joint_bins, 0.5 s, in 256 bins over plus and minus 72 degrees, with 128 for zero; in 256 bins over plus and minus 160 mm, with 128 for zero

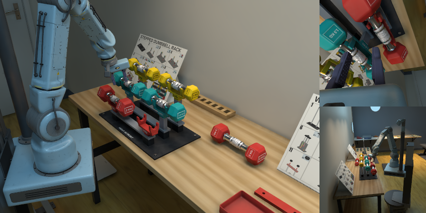R joints -29 11 25 128 -30 40 -32, 314 292 214, 18 6 -98, -98 -1 -18, 41. Torso joints 512. Base. Camera 234 -951 745, 19 86 -47, 97 -23 -2

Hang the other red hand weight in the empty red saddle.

148 127 113 114 143 140 134 144 128 128 128 128
